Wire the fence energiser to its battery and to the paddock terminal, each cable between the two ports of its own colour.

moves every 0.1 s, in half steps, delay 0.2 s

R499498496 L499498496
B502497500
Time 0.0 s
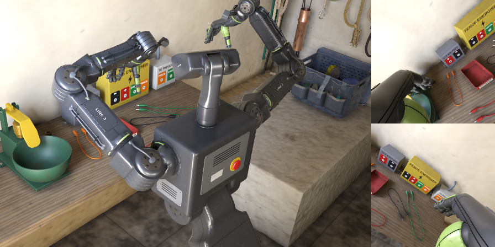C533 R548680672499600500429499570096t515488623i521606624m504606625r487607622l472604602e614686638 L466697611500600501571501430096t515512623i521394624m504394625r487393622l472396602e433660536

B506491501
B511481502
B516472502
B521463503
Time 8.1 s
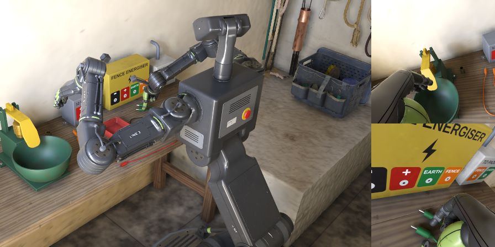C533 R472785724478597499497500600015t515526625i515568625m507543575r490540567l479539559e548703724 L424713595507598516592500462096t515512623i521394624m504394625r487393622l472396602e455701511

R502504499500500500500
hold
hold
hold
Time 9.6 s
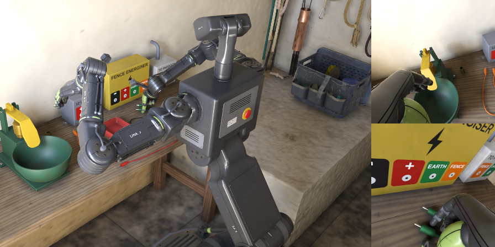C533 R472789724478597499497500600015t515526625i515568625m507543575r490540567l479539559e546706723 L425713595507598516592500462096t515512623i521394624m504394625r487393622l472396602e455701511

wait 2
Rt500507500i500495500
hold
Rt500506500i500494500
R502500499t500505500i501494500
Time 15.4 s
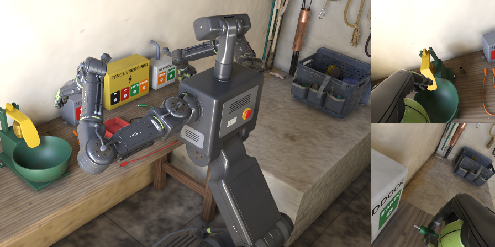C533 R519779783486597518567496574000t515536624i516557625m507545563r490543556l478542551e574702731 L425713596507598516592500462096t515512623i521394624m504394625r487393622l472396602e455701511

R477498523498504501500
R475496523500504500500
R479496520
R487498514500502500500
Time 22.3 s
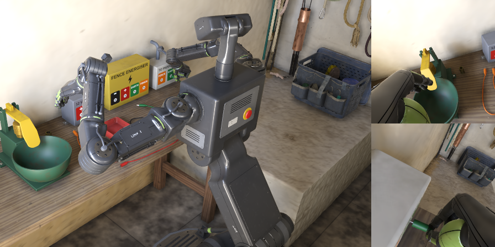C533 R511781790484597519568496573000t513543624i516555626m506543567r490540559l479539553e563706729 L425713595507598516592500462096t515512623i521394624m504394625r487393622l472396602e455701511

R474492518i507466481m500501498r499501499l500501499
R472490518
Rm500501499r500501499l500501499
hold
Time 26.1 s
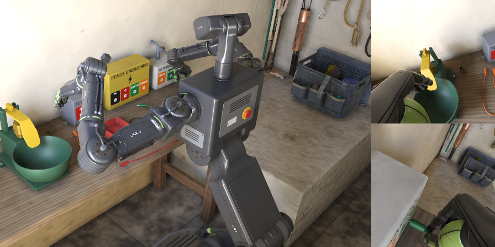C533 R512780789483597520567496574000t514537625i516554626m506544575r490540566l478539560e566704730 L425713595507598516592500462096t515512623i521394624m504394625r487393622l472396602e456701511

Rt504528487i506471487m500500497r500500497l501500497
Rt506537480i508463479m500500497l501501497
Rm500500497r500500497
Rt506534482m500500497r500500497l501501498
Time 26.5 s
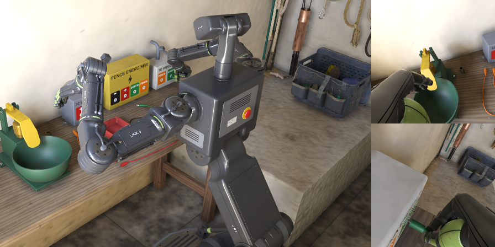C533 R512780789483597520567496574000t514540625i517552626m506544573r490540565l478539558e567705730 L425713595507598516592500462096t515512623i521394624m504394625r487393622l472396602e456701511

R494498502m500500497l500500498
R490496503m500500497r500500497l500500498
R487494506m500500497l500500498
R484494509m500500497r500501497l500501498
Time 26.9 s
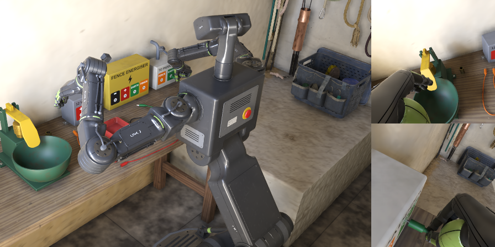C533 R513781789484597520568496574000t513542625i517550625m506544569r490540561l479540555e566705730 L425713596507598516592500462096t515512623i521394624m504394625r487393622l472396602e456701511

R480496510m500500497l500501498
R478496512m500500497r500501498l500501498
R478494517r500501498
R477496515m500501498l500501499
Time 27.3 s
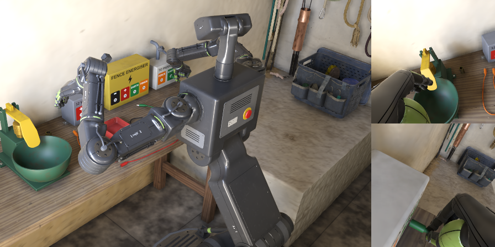C533 R512781789484597519568496574000t513542624i517551626m506544565r490541558l478541553e564706729 L425713595507598516592500462096t515512623i521394624m504394625r487393622l472396602e455701511

R474494518r500501499
R472494520r499502499
R472494520
R472494520
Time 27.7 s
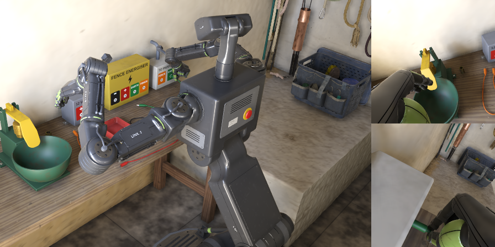C533 R510781790485597519568496573000t510543624i516553626m506545563r490542556l478542551e562707728 L426713595506598516592500462096t515512623i521394624m504394625r487393622l472396602e455701511

Rt513531484
hold
hold
R480492512i507465480
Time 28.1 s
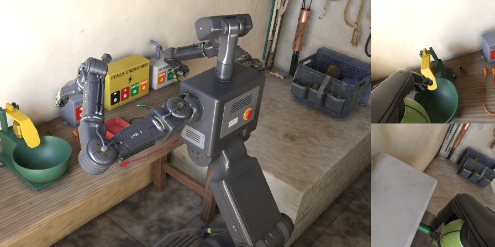C533 R510781791485597519568496573000t505544623i516552626m506545562r489543556l478542551e560708728 L425713595507598516592500462096t515512623i521394624m504394625r487393622l472396602e455701511

R488492508t513520492i505475488m500499503r500499502l500499501
R496490501501498502500t511498499i501497497m500498507r500498506l501497503e509484504
R506484492t510483502i499513500m500499507r501497507l501498505e519480507
R510474476500496500500t510482501i499516499m500499508r500499507e531470508
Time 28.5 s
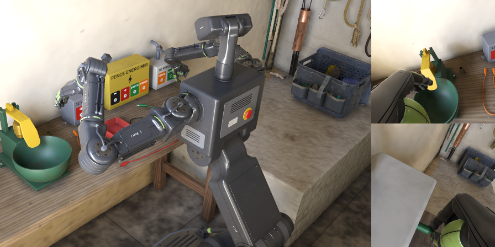C533 R510781791485597519568496573000t505544623i516553626m506544564r490542557l478541552e561707728 L425713595507598516592500462096t515512623i521394624m504394625r487393622l472396602e455700511

R511464458498492501500t506483501i498516499m500499504l500500503e540468510
R505464434498484501500t501493501i499507500m500500503r500500502e543466507
R494468417498476501500t500499501i500501501m500501502r500500502l500500502
R480476404498470501500t499502500
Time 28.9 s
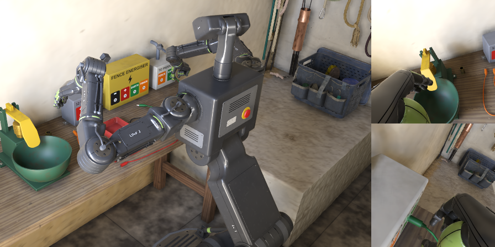C533 R510776785484597518565497576017t516524624i515569625m506543573r490541565l478540557e567701730 L424713596507598516593500462096t515512623i521394624m504394625r487393622l472396602e456701511

R466482397498464501500i500498500l501500502
R455490398496462499500e496486499
R448494400496462499500e485486498
R441500404496460501500e470492496
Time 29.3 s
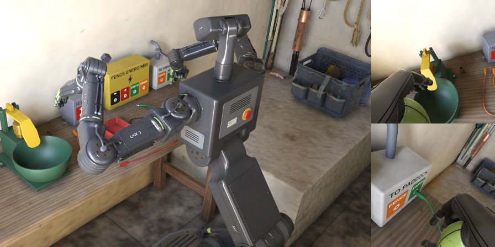C533 R505771764480597513545497589016t515526624i515568626m507544574r490540566l479539559e574696731 L425713595507598516592500462096t515512623i521394624m504394625r487393622l472396602e455701511

R436506410498460501500
R428510420498462501500
R427518431496464501500
R436524449498470501500e447512488
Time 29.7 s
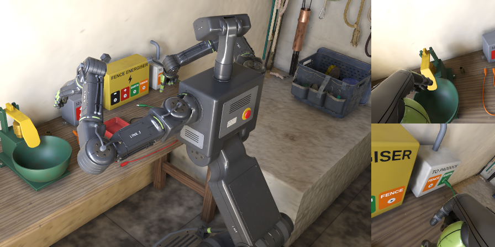C533 R492772743478597505517498599015t515526624i515568625m507544574r490540566l479539559e568695730 L425713595507598516592500462096t515512623i521394624m504394625r487393622l472396602e455701511

R449528466498480501500
R470524481498488501500
R488518493
R500508500
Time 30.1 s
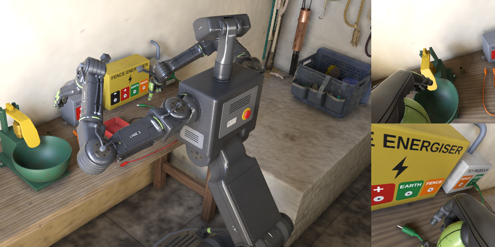C533 R478778733478597499498500600015t515526624i515568625m507544574r490540566l479539559e557698727 L424713595507598516592500462096t515512623i521394624m504394625r487393622l472396602e455701511

hold
hold
R502498499
R500500500
R494504502
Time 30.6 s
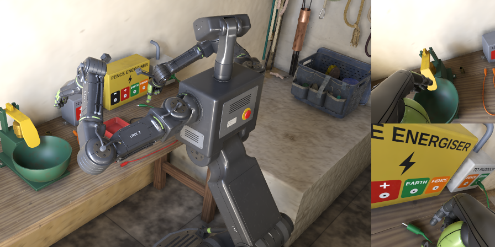C533 R477779733477597499497500600015t515526624i515568625m507544574r490540566l479539559e556700727 L425713595507598516592500462096t515512623i521394624m504394625r487393622l472396602e455701511

R489510505
R482520509
R477528508
R483530507
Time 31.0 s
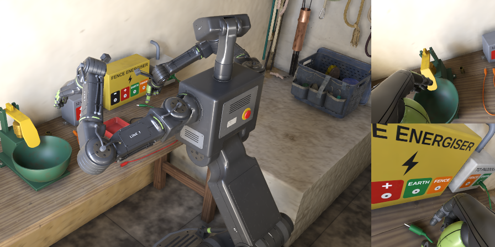C533 R476781733477597499497500600015t515526624i515568625m507544574r490540566l479539559e554701726 L425713595507598516592500462096t515512623i521394624m504394625r487393622l472396602e455701511

R491526505e483514492
R499520502
R502512499
hold
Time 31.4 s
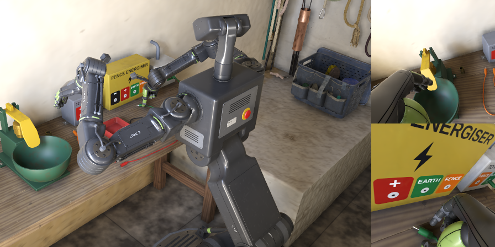C533 R472787735478597499497500600015t515526624i515568625m507544574r490540566l479539559e550705725 L425713595507598516592500462096t515512623i521394624m504394625r487393622l472396602e455701511

hold
Rt500504500i500495500
hold
Rt500504500i500495500
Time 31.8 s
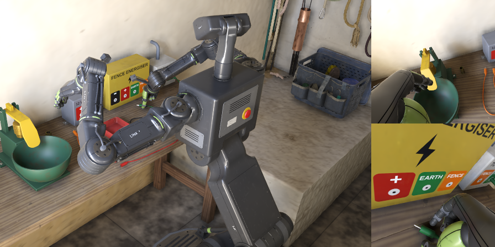C533 R472789734477597499497500600015t515526624i515568625m507544574r490540566l479539559e549706724 L425713595507598516592500462096t515512623i521394624m504394625r487393622l472396602e456701511

Rt500504500i501495500
Ri501495500
Rt499504500i500494500
Rt499504500i500495500
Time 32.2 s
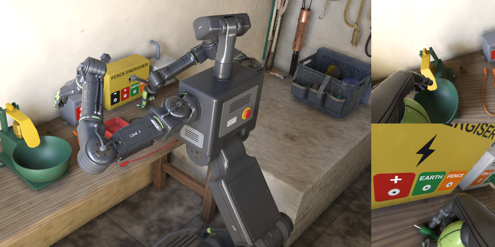C533 R472789734477597499497500600007t515531624i516562626m507544574r490540566l479539559e549706724 L425713595507598516592500462096t515512623i521394624m504394625r487393622l472396602e456701511

Rt500504500i501494500
Rt501504499i501495498
Rt501512496i502487495m500500497r500500497l500500498
Rt502520492i503480491
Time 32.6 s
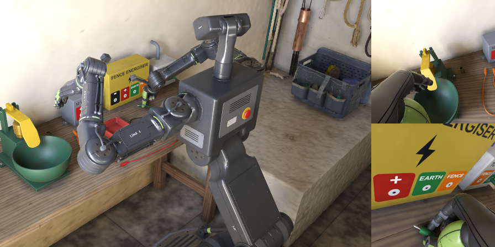C533 R472789735477597499497500600002t515533625i516558627m506544574r490540566l479539559e549706724 L425713595507598516592500462096t515512623i521394624m504394625r487393622l472396602e456701511

Rt502522491i504479490m500500497r500500497l501500497
Rt502522491i504478490m500500497r500500497
Rm500500497r500500497l501501498
Rt503522492m500500497r500500497l500500498
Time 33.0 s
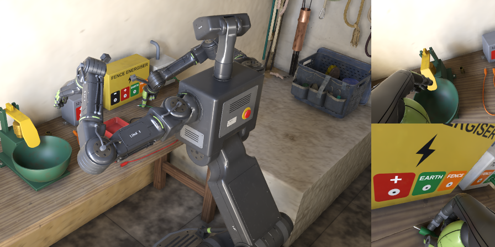C533 R472789734477597499497500600000t515535624i516556625m507544571r490540563l479540557e549706724 L425713595507598516592500462096t515512623i521394624m504394625r487393622l472396602e456701511

Ri503478490m500500497r500500497l500500498
hold
Rm500500497r500501497l500501498
hold
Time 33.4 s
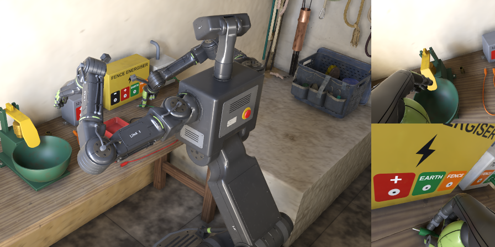C533 R472789734477597499497500600000t514535624i516556625m507544567r490540560l479540554e549706724 L425713595507598516592500462096t515512623i521394624m504394625r487393622l472396602e456701511

Rt505522491m500500497r500501498l500501498
hold
hold
Rm500501499r500501499l500501499
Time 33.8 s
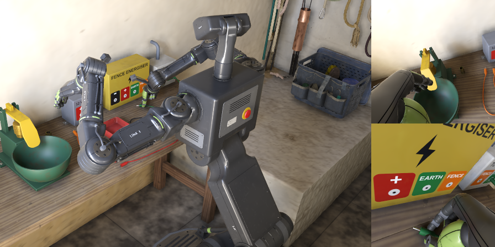C533 R472789734477597499497500600000t514535624i516556625m507544564r490541557l478541552e549706724 L425713595507598516592500462096t515512623i521394624m504394625r487393622l472396602e456701511

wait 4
R502500501
hold
hold
R502494501
R502486501500502500500
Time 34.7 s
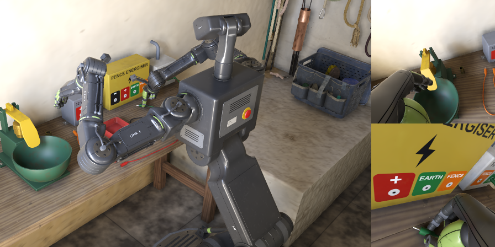C533 R472789735477597499497500600000t515535624i516556625m507545563r490542556l478542551e549706724 L425713595507598516592500462096t515512623i521394624m504394625r487393622l472396602e456701511

R502476501500506500500
R504470501498512501500
R506472500494524502500
R508476500492536500500
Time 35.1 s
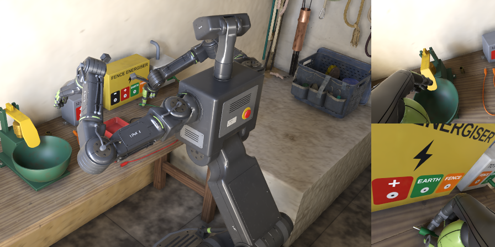C533 R472787735477597499499500600000t515536624i516556625m507545563r490542556l478542551e550705725 L425713596507598516592500462096t515512623i521394624m504394625r487393622l472396602e456701511

R511482501490544501500e479494491
R511486501490548503500
R511486501490548503500
R511488501491548505500
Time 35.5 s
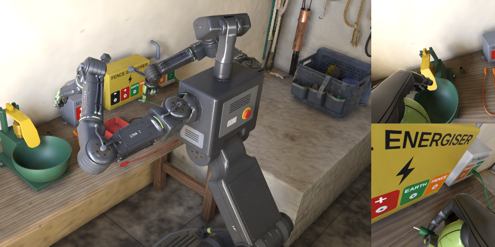C533 R473782735477597499523506597000t515536624i516556625m507545563r490542556l478542551e548703724 L425713595507598516592500462096t515512623i521394624m504394625r487393622l472396602e456701511

R511490501491546505500
R511490501493540504500
R508492500495528504500
R506496500497518503500
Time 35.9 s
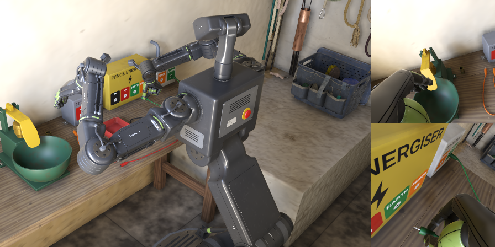C533 R475780735474596501555514582000t515536624i516556625m507545563r490542556l478542551e545705722 L425713595507598516592500462096t515512623i521394624m504394625r487393622l472396602e455701511

hold
R502496499500502500500
R502496499
hold
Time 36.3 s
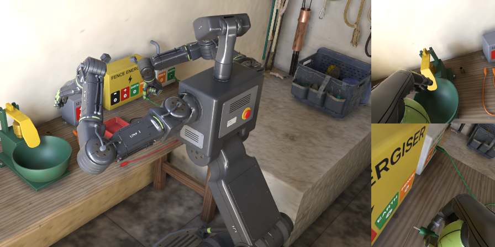C533 R476779735472596503567518572000t515536624i516556625m507545563r490542556l478542551e544705722 L425713595507598516592500462096t515512623i521394624m504394625r487393622l472396602e455701511

hold
R499498504
R492498508500502500500e488494493
R483498515500504500500
R477498523500504500500
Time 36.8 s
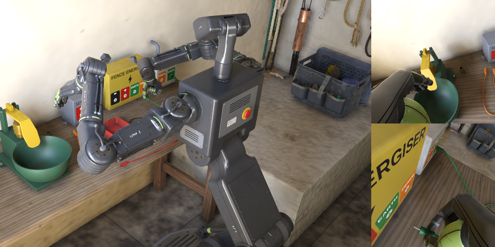C533 R476779736472596503567517572000t515536624i516556625m507545563r490542556l478542551e544705722 L425713595507598516592500462096t515512623i521394624m504394625r487393622l472396602e455701511

R477500523498504499500
R479496522
R486496516500502500500
R494498508
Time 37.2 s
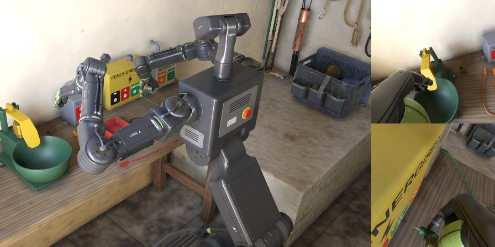C533 R471779740473596503569517570000t515536624i516556625m507545563r490542556l478542551e539706719 L425713595507598516592500462096t515512623i521394624m504394625r487393622l472396602e456701511

hold
R502498501
hold
hold
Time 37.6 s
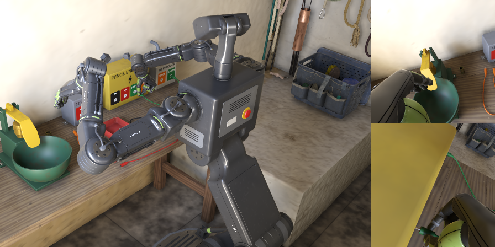C533 R469779742473596503570517570000t515536624i516556625m507545563r490542556l478542551e537707717 L425713595507598516592500462096t515512623i521394624m504394625r487393622l472396602e456701511

R501498502
hold
R497498503
R495498505
R493498506
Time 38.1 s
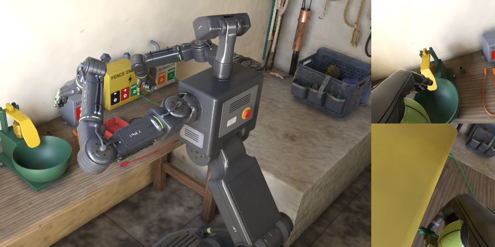C533 R468779742473596503570517570000t515536624i516556625m507545563r490542556l478542551e536707717 L425713595507598516592500462096t515512623i521394624m504394625r487393622l472396602e456701511

R493498506t505521492r499501499
R496496507
R498496507
R497498505
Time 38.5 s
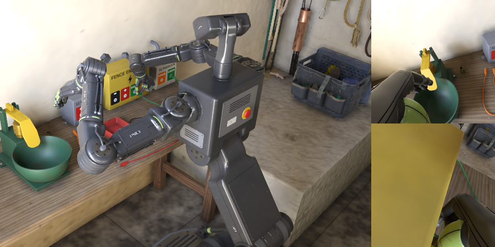C533 R466779744473596503570517570000t516535624i516556625m507545563r490543556l478542551e535707716 L425713595507598516592500462096t515512623i521394624m504394625r487393622l472396602e456701511

hold
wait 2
R499496502
R497496505
hold
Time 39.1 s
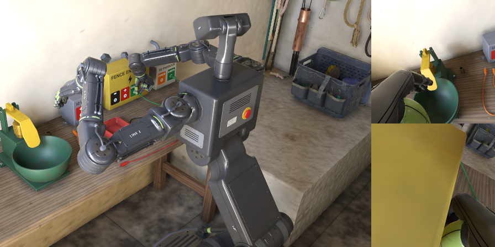C533 R466779744473596502570517570000t515535624i516556625m507545563r490543555l478542550e534708715 L425713595507598516592500462096t515512623i521394624m504394625r487393622l472396602e456700511

R497498505
hold
R497496505
hold
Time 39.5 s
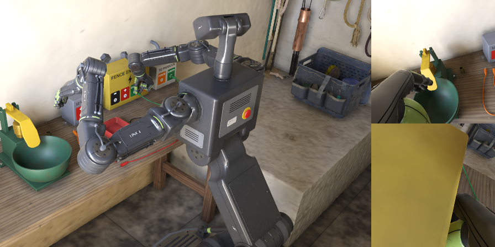C533 R465779745473596502570517569000t515536624i516556625m507545563r490543555l478542550e533708714 L425713595507598516592500462096t515512623i521394624m504394625r487393622l472396602e456700511

R499498502
hold
hold
R501498502t504516494i503483493
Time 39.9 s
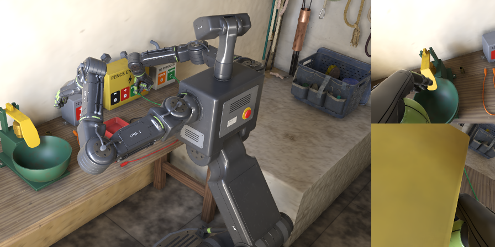C533 R465779745474596502570517569000t515536624i516556625m507545563r490543555l478542550e533708714 L425713595507598516592500462096t515512623i521394624m504394625r487393622l472396602e456700511

R504498499t502506498i501494498
R507500496t500499500i500501500
R511502493503498503500t500497500i500503500
R517504487503496503500t499496500i499504500
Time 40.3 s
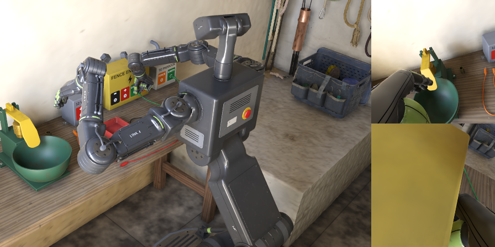C533 R465779745473596503570517570001t515535624i516557626m507545563r490543555l478542550e533708714 L425713595507598516592500462096t515512623i521394624m504394625r487393622l472396602e456700511

R520504482504494505500
R519504485504496505500i500503500m500500501r500500501
R513502488503498503500i500502500m500501503r500499502l500499501e510492508
R507502494m500499506r500498506l501498505
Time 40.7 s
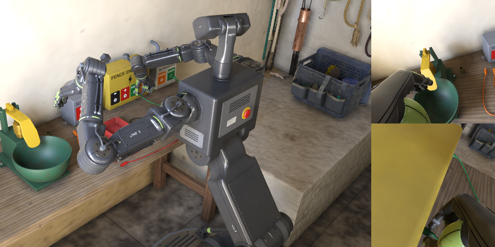C533 R467780742471596504567517572007t515531624i515561626m507545563r490543555l478542550e537708717 L425713595507598516592500462096t515512623i521394624m504394625r487393622l472396602e456701511

Rt501500501m500497506r500499504l501497505
Rm499499506r500499506l501498505
R504498499m499500505r500499505l500499504
Rl500501503
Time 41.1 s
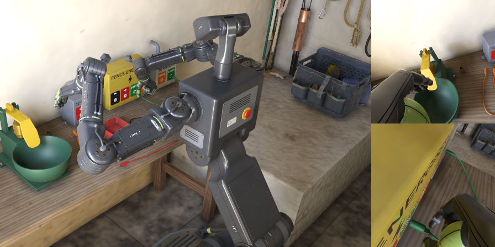C533 R469781741469595505566517573008t514530624i516563626m507544568r490541560l478540555e539707719 L425713595507598516592500462096t515512623i521394624m504394625r487393622l472396602e456701511

Rt500506500i500494500m500500503r500500502l500500502
Rr500500501
R502498501t500506500i501493500m500500501
Rt500506500i501493500
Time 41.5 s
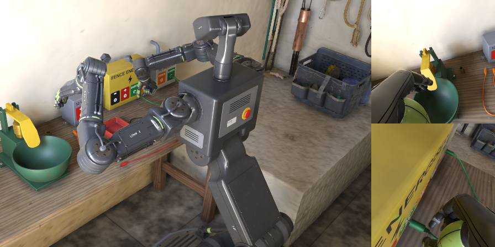C533 R469781741469595505566517573006t515532625i515562626m506544574r490540565l478539559e539707719 L425713595507598516592500462096t515512623i521394624m504394625r487393622l472396602e455701511

Rt500506499i501494499
Rt500507499i500497499
Rt500508499i500498499
Rt501510497i502489497m500500499
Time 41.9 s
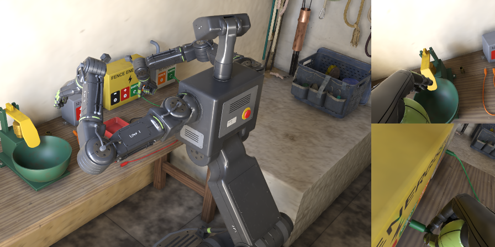C533 R469781741469595505567517573000t515538625i516555627m506544575r490540566l478539559e539707719 L425713595507598516592500462096t515512623i521394624m504394625r487393622l472396602e456701511

Rt502523490i504476490m500500497r500501498l501501498
Rt504534483i507466482r500500497
Rt505537481i507464479m500500497r500500497l501501497
Rm500500497r500500497
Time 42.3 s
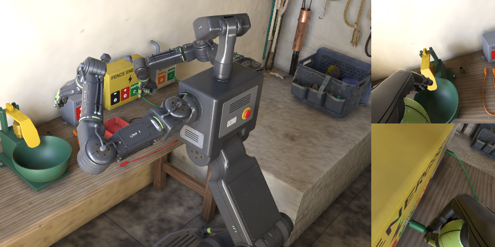C533 R469781741470595505567517573000t515538625i517553626m506544573r490540565l478539559e539707719 L425713595507598516592500462096t515512623i521394624m504394625r487393622l472396602e455701511

Rm500500497r500500497l500500498
Rm500500497r500500497l500500498
Rm500500497r500500497l500500498
Rm500500497r500501497l500501498
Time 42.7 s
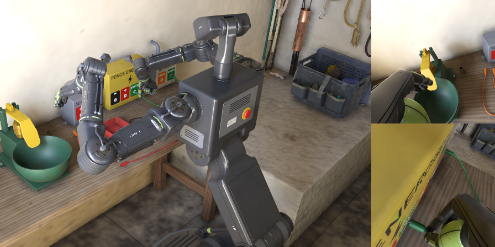C533 R469781741470595505567517573000t515539625i516552626m506544569r490540561l479540556e539707719 L425713595507598516592500462096t515512623i521394624m504394625r487393622l472396602e455701511

Rm500500497r500501497l500501498
R498498501m500500497l500501498
R495496504m500501498r500501498l500501498
R491496507m500501498
